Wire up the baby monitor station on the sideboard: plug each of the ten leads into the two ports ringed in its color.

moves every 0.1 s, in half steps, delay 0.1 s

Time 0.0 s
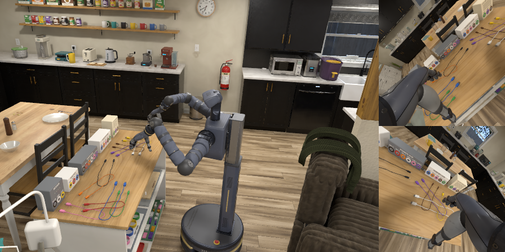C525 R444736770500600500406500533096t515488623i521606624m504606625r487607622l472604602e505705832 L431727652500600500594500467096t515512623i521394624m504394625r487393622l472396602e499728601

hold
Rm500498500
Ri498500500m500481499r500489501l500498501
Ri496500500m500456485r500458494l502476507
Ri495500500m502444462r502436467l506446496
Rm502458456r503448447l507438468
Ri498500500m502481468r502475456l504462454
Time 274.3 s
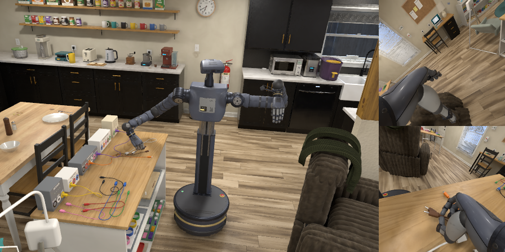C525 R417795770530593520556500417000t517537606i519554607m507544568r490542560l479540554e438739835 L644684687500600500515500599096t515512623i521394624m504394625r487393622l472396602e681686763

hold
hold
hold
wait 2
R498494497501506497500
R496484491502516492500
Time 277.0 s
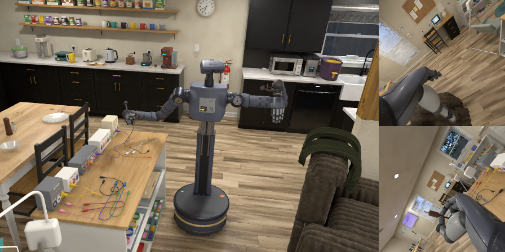C525 R411714747583481448446499416000t518537606i519554607m507544566r490542559l478541553e449749834 L644684687500600500515500599096t515512623i521394624m504394625r487393622l472396602e681686763

R502394499492510503500
R501406502493510504500i501495498m500501498
R501430502495508503500t501506497l500501499
R500456500497506502500r500501499
R500478500
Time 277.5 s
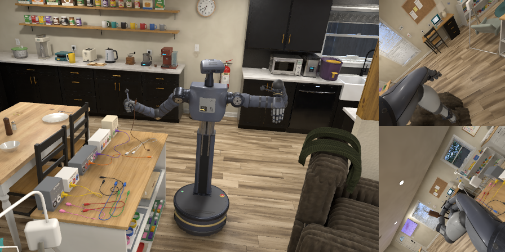C525 R411690747579480442440493420000t518537606i519553608m507545563r490543557l478542551e443744834 L644684687500600500515500599096t515512623i521394624m504394625r487393622l472396602e681686763

hold
R500500500497500499500
Rt500505498e502498503
Rt500503499i500497499m500500501
Ri500498499m500499502r500499502l501499502
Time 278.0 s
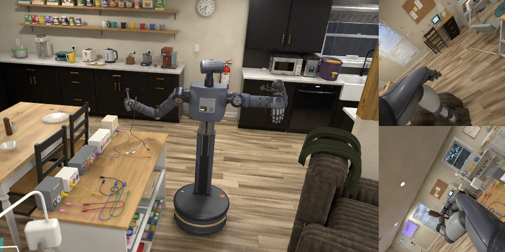C525 R411688747579480442439492421000t518537606i519553608m507545563r490543556l478542551e443744834 L644684687500600500515500599096t515512623i521394624m504394625r487393622l472396602e681686763

Rm500499503
Rm500499503r500499503l501499503
Rr500499502
hold
R506502508502500503500
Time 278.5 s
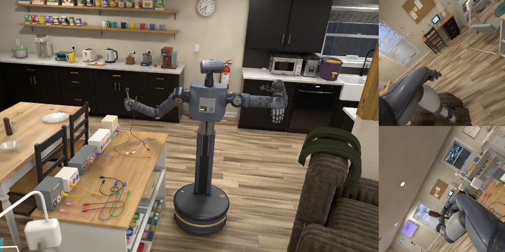C525 R411688747579480442439492421000t517537607i519554608m507544566r490542560l479541554e442743835 L644684687500600500515500599096t515512623i521394624m504394625r487393622l472396602e681686763

R515504519504500509500
R528510539506504520500
R540518557508506531500m500500502r500500501l500499501
R544532574516510535500
R541546583523516538500
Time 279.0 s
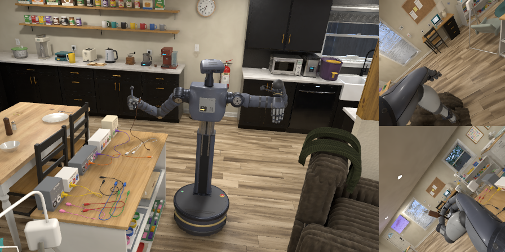C525 R417692756579497438439486422000t517537607i519554608m507544567r490542560l479540555e448744839 L644684687500600500515500599096t515512623i521394624m504394625r487393622l472396602e681686763

R526560586529524533500i501497498
R506572585535532527500t501504498i501496498m500500499r500500499l500501499
R486580581537538519500m500500498e590482556
R472582578537542512500t501505498r500500498l500501498e586480546
R465582578539546505500m500501498r500501498e573498519
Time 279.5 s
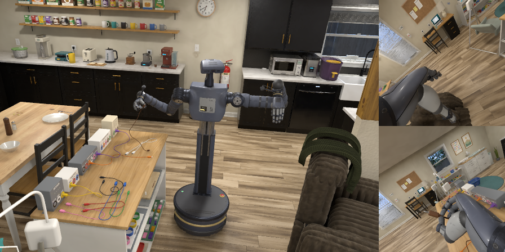C525 R418712778555535424422490438000t518537607i519553608m507544567r490542560l478541554e470742854 L644685687500600500515500599096t515512623i521394624m504394625r487393622l472396602e681686763

R461580576539548501500m500501498e564504506
R459580572537548497500l501500499e555508500
R459578572536550493500r500500499e546510494
R460576574535552491500e541504497
R462574573534552490500e537492505
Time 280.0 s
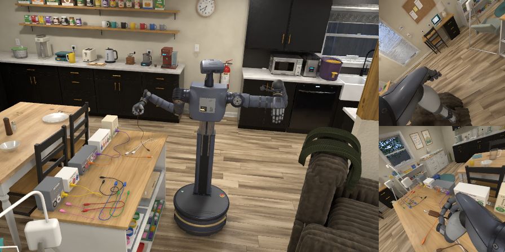C525 R407734798521560423403507478000t518538607i519554608m507545565r490542558l479541552e487743857 L644684687500600500515500599096t515512623i521394624m504394625r487393622l472396602e681686763

R463572570532554486500e530492506
R463570568529556486500
R464568565526556485500
R465566564523556485500
R466562561520558487500
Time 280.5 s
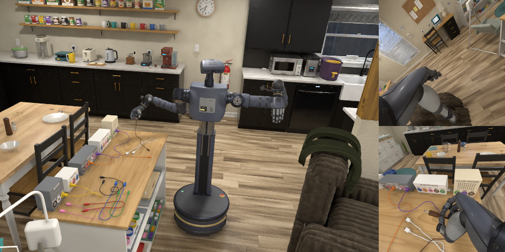C525 R396753817495578438406518530000t518538607i519554608m507545565r490542558l479541552e494742857 L644685687500600500515500599096t515512623i521394624m504394625r487393622l472396602e681686763

R466560558517560486500
R470560556516562487500
R471558555516564487500
R472556552513564487500
R473554546513564487500e454518478
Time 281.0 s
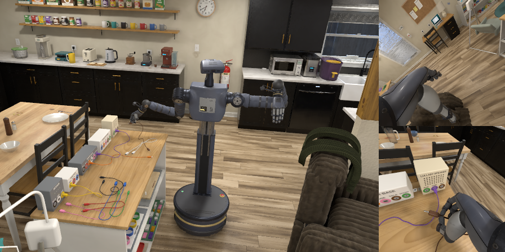C525 R387769834476588459440520577000t518538607i519554608m507545565r490542558l479541552e490748852 L644684687500600500515500599096t515512623i521394624m504394625r487393622l472396602e681686763

R477552544514562488500e451516477
R478548543513562491500e449520469
R482544538514560493500e448522465
R486538533517558493500
R487536530517552493500e447520456
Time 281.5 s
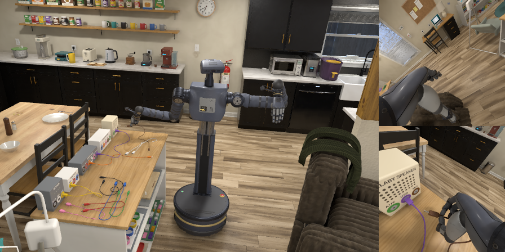C525 R381782847468594486493512599000t518538607i519554608m507545565r490542558l479541552e478753844 L644684687500600500515500599096t515512623i521394624m504394625r487393622l472396602e681686763

R486534526516546495500
R481532522512536497500t500504498
R475528517509524496500
R472526512506514498500t500503499i500497499m500500501r500500501l500500501
R471522507m500499502
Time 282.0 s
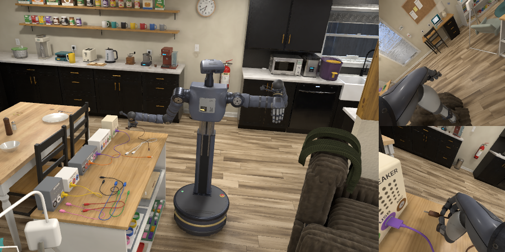C525 R376791854471595508526500597000t517537607i519554608m507545565r490542558l479541552e465756835 L644684687500600500515500599096t515512623i521394624m504394625r487393622l472396602e681686763

R476516504500502500500r500499502l500499502
R485510503t501503498m500499502
R493504500
R497502499
hold
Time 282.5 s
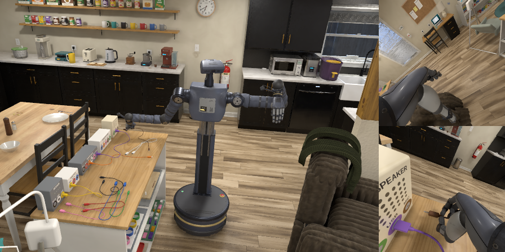C525 R372794854471595508528500596000t517537607i519554608m507543567r490541560l478540554e459755833 L644684687500600500515500599096t515512623i521394624m504394625r487393622l472396602e681686763

hold
hold
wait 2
R491502501501498504500
R481502503503496508500
R470502505504496509500
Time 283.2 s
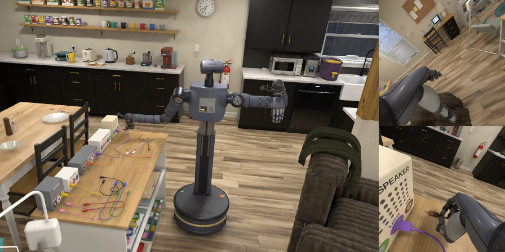C525 R370794855469595508527500596000t517537607i519554608m507543567r490541560l478540554e459755833 L644684687500600500515500599096t515512623i521394624m504394625r487393622l472396602e681686763

R466502506502496511500
R472502504
R481500503
R489500502
hold
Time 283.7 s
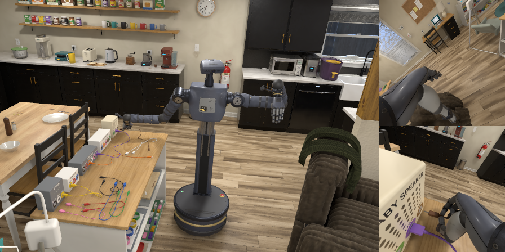C525 R363795856464593509525500597000t518537607i519554608m507543567r490541560l478540554e456754832 L644684687500600500515500599096t515512623i521394624m504394625r487393622l472396602e681686763

hold
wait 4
R495498503501500502500
R493498504503500501500
R493498504
R494500502
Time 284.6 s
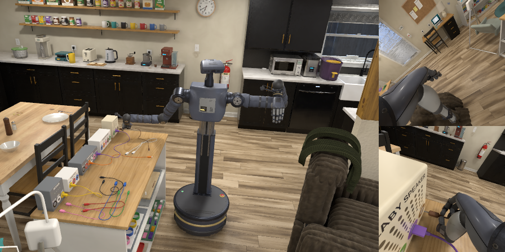C525 R362795856463592510525500597000t518537607i519554608m507543567r490541560l478540554e455753832 L644684687500600500515500599096t515512623i521394624m504394625r487393622l472396602e681686763

R491500501
R493500500
R494500502
R494500502
R494500502
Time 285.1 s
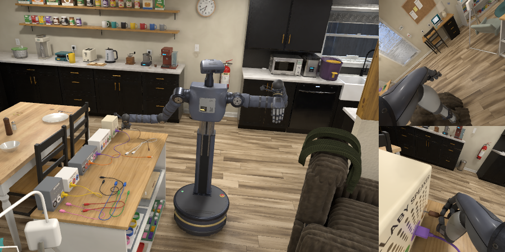C525 R361795857463593510525499597000t517537607i519554608m507543567r490541560l478540554e453753831 L644684687500600500515500599096t515512623i521394624m504394625r487393622l472396602e681686763

hold
R497500499
hold
R496500501t501505497i501495497
R491500501t501508496i501493496m500501499r500501499l500501499
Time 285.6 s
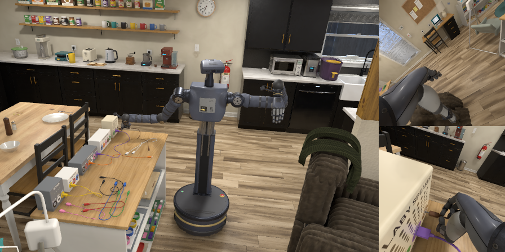C525 R360795857463592510525499597000t517537607i519554608m507543567r490541560l478540554e452753831 L644685687500600500515500599096t515512623i521394624m504394625r487393622l472396602e681686763

R486498500t502511494i502490494m500501498r500501498l500501498
R482498498m500500497
R477498498m500500497r499501498l500501498
R478500500m500501498r499501498
R473498499
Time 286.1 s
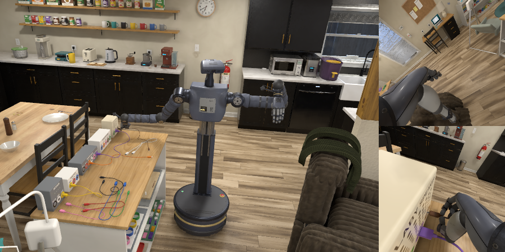C525 R359795857464593510526499597000t516538606i520554608m507544564r490542558l478541552e450752830 L644685687500600500515500599096t515512623i521394624m504394625r487393622l472396602e681686763

R468496499
R471498500
R471496500
R473496499
R484496501e501494509
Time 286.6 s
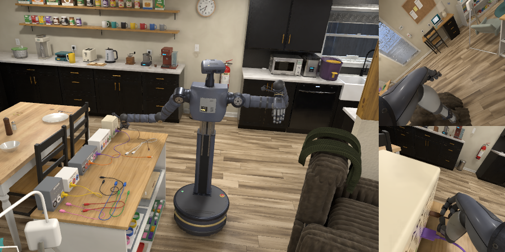C525 R357795857464593510526499597000t516538606i520553608m507545563r490543556l478542551e448751829 L645685686499600500515500599096t515512623i521394624m504394625r487393622l472396602e681686763

R496498501
R503498501
R504498499
R506498498
Rt502508496i500493496m500500499r500500499l500500499
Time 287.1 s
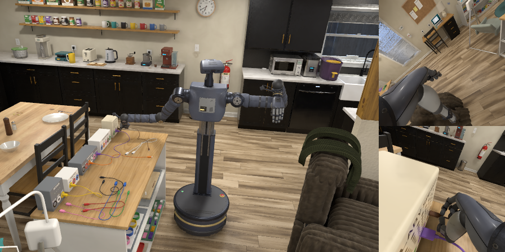C525 R358795857463592510525499597000t517538607i520553608m507545563r490543556l478542551e450751831 L644684687500600500515500599096t515512623i521394624m504394625r487393622l472396602e681686763

Rt501509495i500492495
Rt501510495i501491495
Rt502511494i502490494l501500500
Ri502491494
R502500499t501506496i501495496m500499503r500499502l501500501
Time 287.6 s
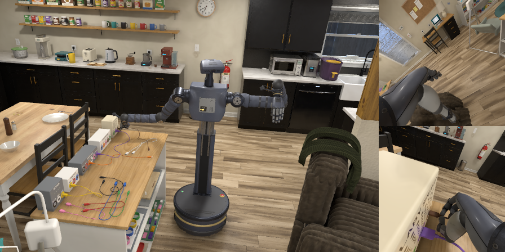C525 R358795857463592510525499597000t517538607i519553608m507545563r490543556l478542551e450751831 L644684687500600500515500599096t515512623i521394624m504394625r487393622l472396602e681686763

R499502498t500499499i499503498m500498507r500498507l501498505
R498502497t500494499i499509499m499499507r500498506l501498508
R501500497t500492500i498510500m499500506
R503494501r500500502l500499504
R507488503m500500502r500500502l500500502
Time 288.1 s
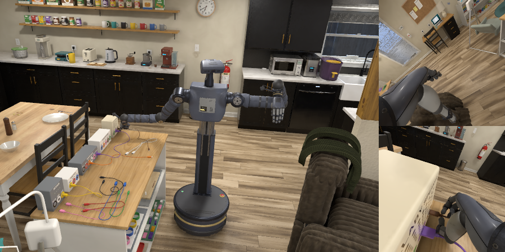C525 R358795856463592510525499597004t517533606i518561607m506544570r490541562l479540558e450751831 L644685687500600500515500599096t515512623i521394624m504394625r487393622l472396602e681686763

R514478500i500501500m500500502r500500502
R521470496t501500500i500499500m500500502r500500502l500500501
R533462488500496500500t500501500m500500502r500500502
R544460480500490500500
R553464465500480500500m500500501
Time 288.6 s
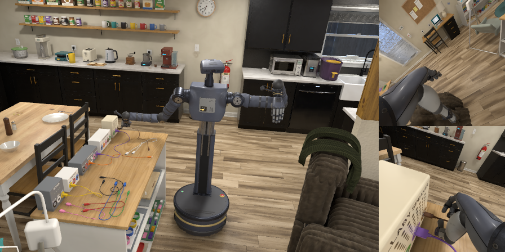C525 R362788855463592510524499597008t518530606i518564608m506543573r490540565l478539560e454753833 L644684687500600500515500599096t515512623i521394624m504394625r487393622l472396602e681686763

R557474448500470500500e569512524
R556486432500458500500e575510527
R552494420499448498500e577506526
R551498411499442498500e576500524
R552498408499440498500e571494527
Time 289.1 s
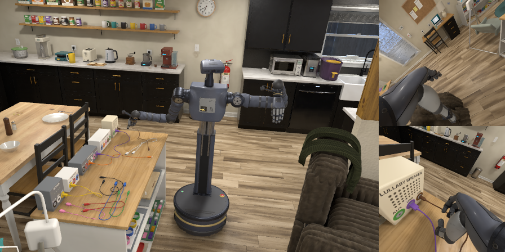C525 R377782840462592498493499600007t517531606i518563608m506543574r490540566l478539560e473756839 L644685687500600500515500599096t515512623i521394624m504394625r487393622l472396602e681686763

R552500408499440498500e565488529
R550500409499440498500e558484529
R549500408500440500500e549478530
R549502408500440500500
R549500408499438498500
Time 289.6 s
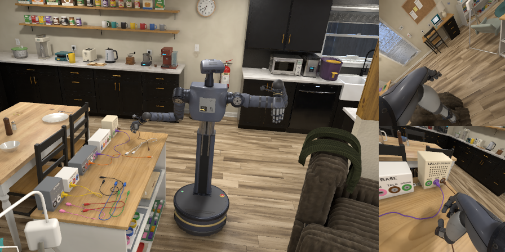C525 R391782815469593479442499581007t517531606i518563608m506543574r490540566l478539560e489752847 L644684687500600500515500599096t515512623i521394624m504394625r487393622l472396602e681686763

R549500408499440498500
R547500411499442498500e505472530
R545500415500444500500e491470530
R539500424500450500500
R534500435499456498500
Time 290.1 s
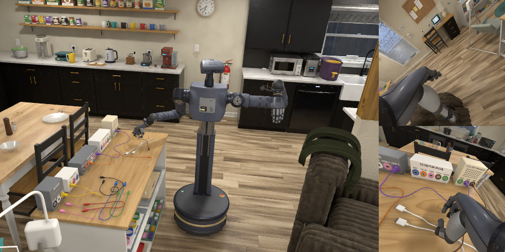C525 R405782791485593467408499540007t517531606i518563608m506543574r490540566l478539560e493746854 L644685687500600500515500599096t515512623i521394624m504394625r487393622l472396602e681686763

R529500442499462498500
R526500449500468500500
R524500453500470500500
R523500456500470500500
R523500456500470500500
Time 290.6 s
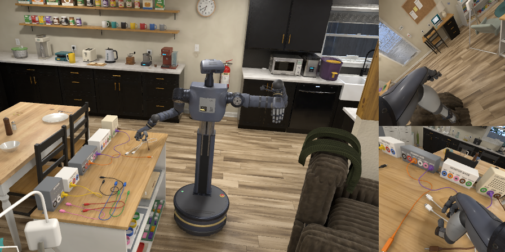C525 R414782775497593464400499507007t517531606i518563608m506543574r490540566l478539560e487743857 L644684687500600500515500599096t515512623i521394624m504394625r487393622l472396602e681686763

R523500456500472500500e461488506
R520500461500476500500e460488505
R516500466500478500500e468492502
R512500475499484498500e477496498
R507500486499490498500e486498500
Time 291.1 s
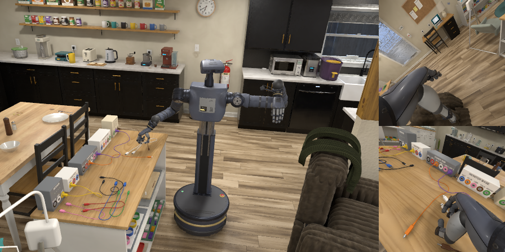C525 R420782765505594465402499483007t517531606i518563608m506543574r490540566l478539560e478740858 L644684687500600500515500599096t515512623i521394624m504394625r487393622l472396602e681686763

R503498493
R502500499500498500500
hold
R500500500
B499500500
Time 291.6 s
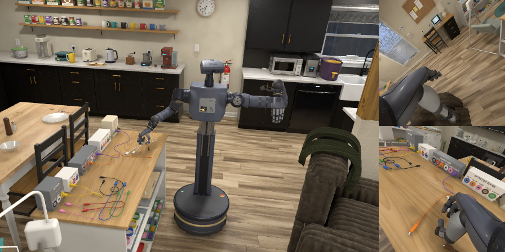C525 R421782763508593465403500478007t517531606i518563608m506543574r490540566l478539560e476740858 L644684687500600500515500599096t515512623i521394624m504394625r487393622l472396602e681686763

B491500500
B476500500
B461500500
B451500500
B448500500
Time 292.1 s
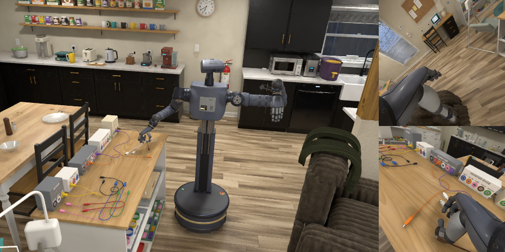C525 R423782773508594466403500478007t517531606i518563608m506543574r490540566l478539560e477740867 L645685697500600501515499599096t515512623i521394624m504394625r487393622l472396602e683686772

B452500500
B463500500
B479500500
hold
hold
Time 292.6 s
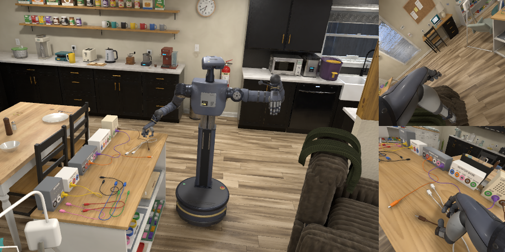C525 R426781794508593465403500478007t517531606i518563608m506543574r490540566l478539560e481740889 L649684719500600499515501599096t515512623i521394624m504394625r487393622l472396602e686686793

hold
hold
hold
R502512499
R502528489
